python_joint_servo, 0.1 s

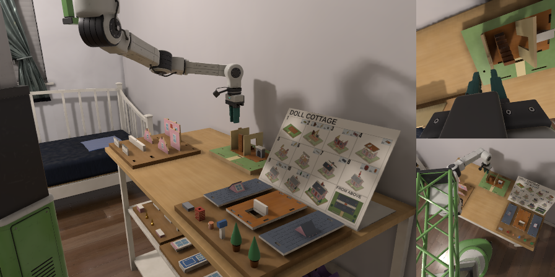R joints -8 69 87 61 -70 -82 -14, 849 -269 961, 1 0 -100, -64 -77 0, 22. Torso joints 573. Base. Camera -511 -815 1314, 85 43 -29, 44 -90 -3
arm.servo_j([-0.137, 1.203, 1.518, 1.061, -1.219, -1.432, -0.245])
arm.gripper.move(0.022)
torso.move(0.573)
base.move(0.000, 0.000, 0.000)

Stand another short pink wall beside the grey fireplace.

arm.servo_j([-0.237, 1.206, 1.544, 1.187, -1.225, -1.460, -0.114])
